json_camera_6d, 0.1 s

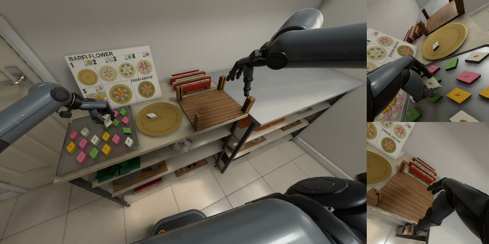R 222 -150 495, 0 67 74, -25 -72 65, 96, tips 17 -13 122, 29 106 123, 6 107 125, -18 107 121. L -368 -12 592, -1 67 74, -68 54 -50, 15, tips 16 -22 124, 25 -65 125, 6 -44 68, -13 -40 60. Camera 497, 0 -67 -74
{"right": {"position": [0.222, -0.150, 0.495], "rotation": [-0.968, 0.189, -0.168, -0.253, -0.720, 0.646], "gripper": 0.096, "thumb": [0.017, -0.013, 0.122], "index": [0.029, 0.106, 0.123], "middle": [0.006, 0.107, 0.125], "ring": [-0.018, 0.107, 0.121]}, "left": {"position": [-0.368, -0.012, 0.592], "rotation": [0.736, 0.508, -0.448, -0.677, 0.541, -0.499], "gripper": 0.015, "thumb": [0.016, -0.022, 0.124], "index": [0.025, -0.065, 0.125], "middle": [0.006, -0.044, 0.068], "ring": [-0.013, -0.040, 0.060]}}

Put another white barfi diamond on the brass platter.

{"right": {"position": [0.222, -0.150, 0.495], "rotation": [-0.968, 0.187, -0.168, -0.251, -0.721, 0.646], "gripper": 0.096, "thumb": [0.017, -0.013, 0.122], "index": [0.029, 0.106, 0.124], "middle": [0.006, 0.107, 0.125], "ring": [-0.018, 0.107, 0.121]}, "left": {"position": [-0.314, -0.020, 0.597], "rotation": [0.613, 0.590, -0.526, -0.790, 0.451, -0.414], "gripper": 0.001, "thumb": [0.017, -0.031, 0.123], "index": [0.024, -0.056, 0.123], "middle": [0.006, -0.044, 0.067], "ring": [-0.013, -0.040, 0.059]}}
